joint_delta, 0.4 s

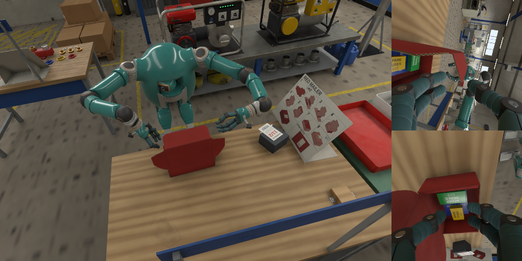R joints 102 67 -63 88 108 -78 -129, 577 -155 979, 8 41 -91, -99 12 -4, 31, tips 0 -25 145, 12 24 146, -12 24 146. L joints 89 61 -48 58 -27 74 -72, 644 157 1066, 7 -98 -20, 13 -19 97, 32, tips 0 25 146, 12 -24 147, -12 -24 147. Torso joints 411. Base. Camera 1319 -78 1812, -67 12 -73, 25 96 -8

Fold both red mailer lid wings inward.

R514480557276559446362501t500500499i500500500m500500500 L542560487593339449357501t500500500i500500500m500500500 B500500500
